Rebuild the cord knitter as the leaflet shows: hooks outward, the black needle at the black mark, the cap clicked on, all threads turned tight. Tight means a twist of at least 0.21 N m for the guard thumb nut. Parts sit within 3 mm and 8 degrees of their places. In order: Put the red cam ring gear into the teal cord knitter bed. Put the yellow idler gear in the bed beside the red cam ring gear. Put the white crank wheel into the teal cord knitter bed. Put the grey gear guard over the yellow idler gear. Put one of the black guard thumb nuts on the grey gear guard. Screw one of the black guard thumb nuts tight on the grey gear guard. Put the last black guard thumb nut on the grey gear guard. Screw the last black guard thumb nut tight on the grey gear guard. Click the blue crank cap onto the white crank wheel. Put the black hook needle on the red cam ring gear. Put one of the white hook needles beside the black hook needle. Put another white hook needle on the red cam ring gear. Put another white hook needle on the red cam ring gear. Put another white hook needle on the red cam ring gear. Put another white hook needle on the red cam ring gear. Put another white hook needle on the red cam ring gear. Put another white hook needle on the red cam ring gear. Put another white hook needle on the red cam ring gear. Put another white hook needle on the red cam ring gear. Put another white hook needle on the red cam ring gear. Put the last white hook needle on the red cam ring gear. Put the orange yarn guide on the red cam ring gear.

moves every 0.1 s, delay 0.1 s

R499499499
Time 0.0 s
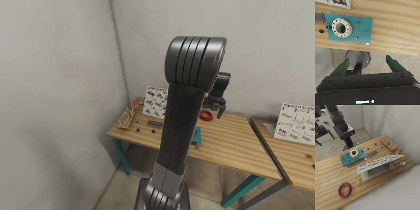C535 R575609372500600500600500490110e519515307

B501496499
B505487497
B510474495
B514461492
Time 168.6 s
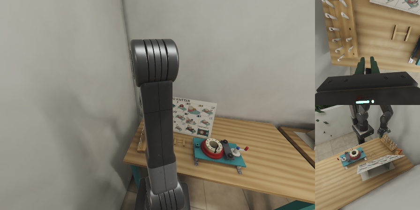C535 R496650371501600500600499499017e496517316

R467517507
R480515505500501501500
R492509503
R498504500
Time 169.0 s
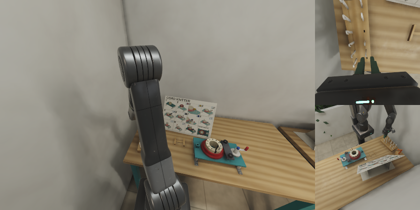C535 R482657374501600500600499496017e487521324

R500500499
hold
R501501500
R501509500
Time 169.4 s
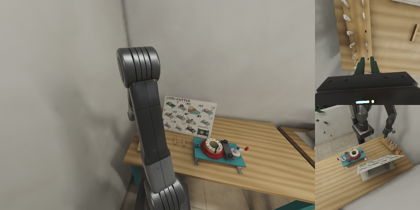C535 R481658374500600500600500496017e486522324

R501516499
R500518499
R500515499
R500511500
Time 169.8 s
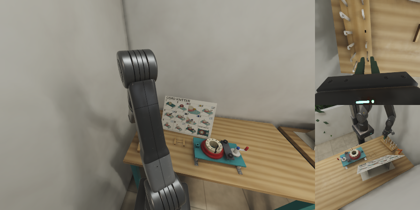C535 R481664374500600500600500496017e484524329

R501508500
R501505500
R501504499
hold
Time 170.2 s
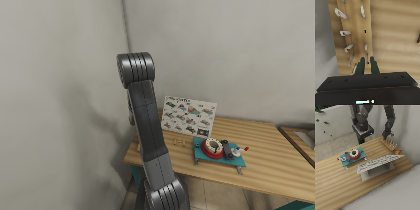C535 R481668374500600500600500496017e483526333

hold
R500499499500500500484
hold
hold
hold
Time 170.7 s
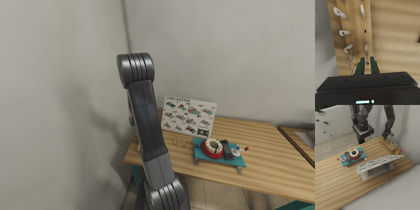C535 R481668374500600500600500496017e482527333

hold
hold
R501488499
R501475499
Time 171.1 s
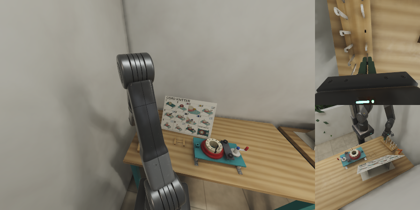C535 R481668374500600500600500496004e482527333

R502464499
R506459498500499500500
R516456496500497500500
R527457494500496500500
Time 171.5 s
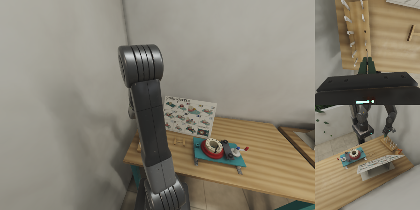C535 R483653374500600500600500497004e488520321

R537461493500494500500
R543467492499493500500
R547472491499492500500
R549476491500491499500
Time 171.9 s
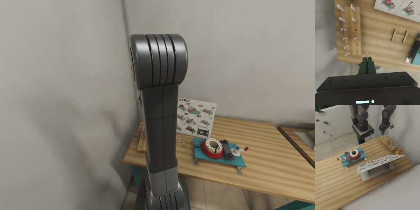C535 R499637371499600500600501506004e499514306

R551479490500490499500
R551481490500489499500
R552483490500489499500
R552483490500488499500
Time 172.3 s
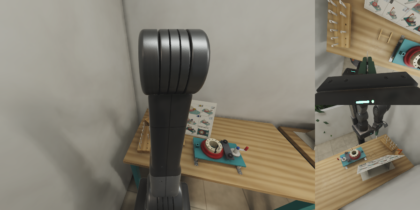C535 R520628367499600500598501521004e505513296

R552482490500488499500
R552482490500488499500
R552483490500488498500
R552483490499488498500
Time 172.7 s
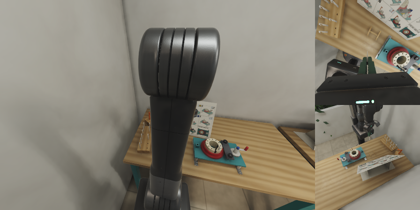C535 R542620363499600501593501538004e507512292

R552483490499487499500
R552483491500487499500
R553483491500488499500
R553484490499489499500
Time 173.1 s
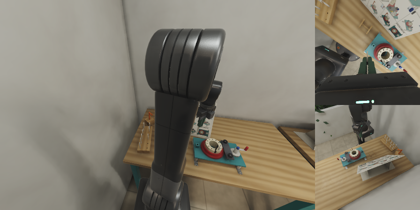C535 R563613359499600501584500554004e510512294

R553489490499489499500
R553496490500489499500
R551509490500490499500
R547522491500492499500
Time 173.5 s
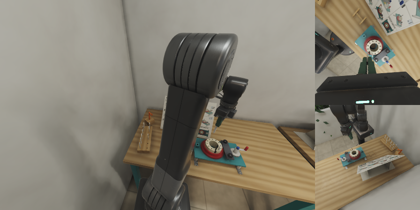C535 R586609355499600500574500567004e518514300

R538536493500494499500
R527545495500495500500
R516549497500496500500
R509548498500497499500
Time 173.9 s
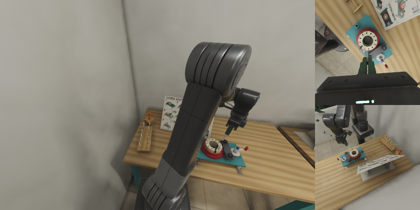C535 R600624352499600500568501573004e531518309

R503538499500498499500
R500526500500498499500
R499513500
hold
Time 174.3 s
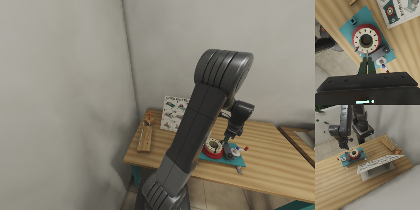C535 R602639352500600500566500575004e539522315

hold
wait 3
R497499499
hold
hold
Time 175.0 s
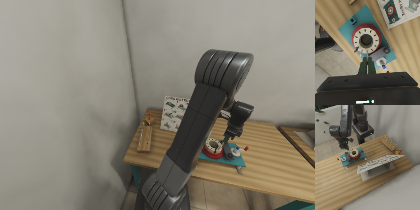C535 R602639352500600500566500575004e539522316

R499499500
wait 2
R499500499
R499501499500500499500
R499503499
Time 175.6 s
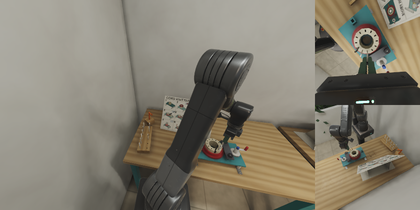C535 R602639352500600500566500575004e539522316

R499505499
R499509499
R499512499
R499514500
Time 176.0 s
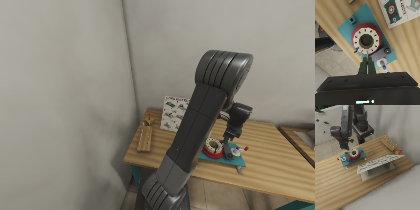C535 R602642352501600500566500575004e540523317

R499513500
R499513500
R499512499
R499509499
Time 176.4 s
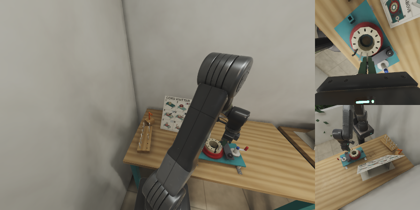C535 R602648352501600500566500575004e543525319

R499505499
hold
hold
hold
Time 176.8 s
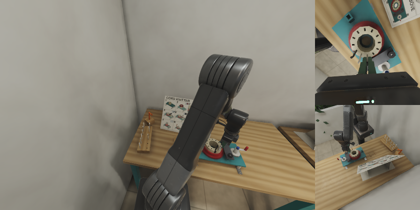C535 R602651351501600500566500575004e544526320

R499499500500500500510
R499499500500500500506
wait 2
R498493499
R498480499
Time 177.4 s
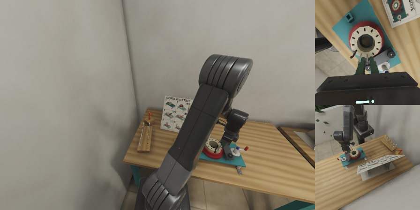C535 R602651352501600500566500575014e544526321

R495468500500501500507
R490460502500502500500
R477462506500504500500
R461471510500506500500
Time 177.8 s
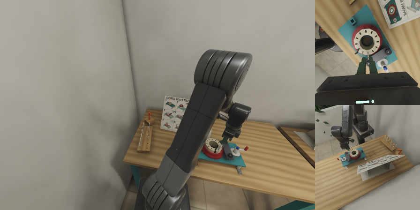C535 R600639352501600500567500574009e538522315

R449485513500508500500
R445496514500510500500
R444504515500511501500
R444509515500512501500
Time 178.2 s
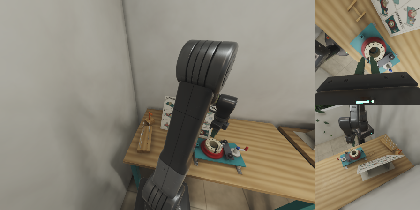C535 R581631357501600500575499566016e524517309

R445511514500513501500
R445512514500513501500
R445512515500513500500
R445513515500514500500
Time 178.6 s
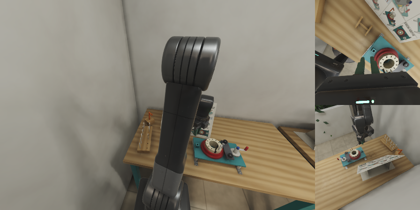C535 R558636363501600499586500551016e516515309

R445513515501514501500
R445513515501514501500
R445512514501514501500
R445513515501514501500
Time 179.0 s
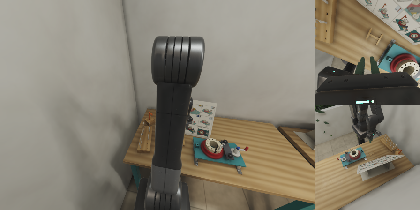C535 R535641370501600499594499533016e509515311

R445513515500513501500
R445513515500513501500
R445513515500512501500
R446514515501511501500
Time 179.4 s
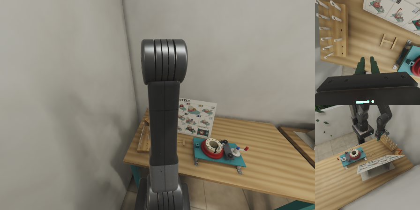C535 R511646376501600499599499514016e502517317

R447516515501510501500
R450518513500508501500
R459519511500506501500
R472517508501504501500
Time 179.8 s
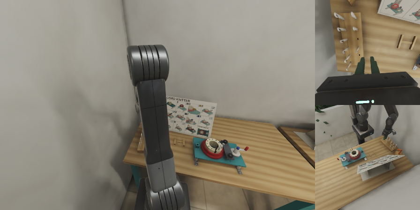C535 R489653382501600500600499499016e491521325

R485513504
R495506501500501501500
R499501500
hold
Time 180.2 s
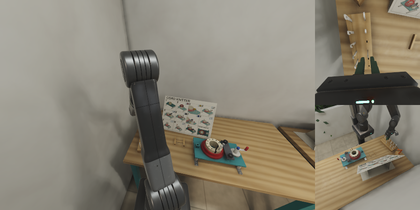C535 R481658384500600500600500496016e486524330

hold
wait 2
R502500499
hold
R502500499
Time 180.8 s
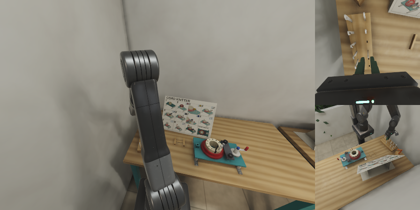C535 R481658384500600500600500495016e486524330

hold
R501499499
R500500499
R501508499
R501516499
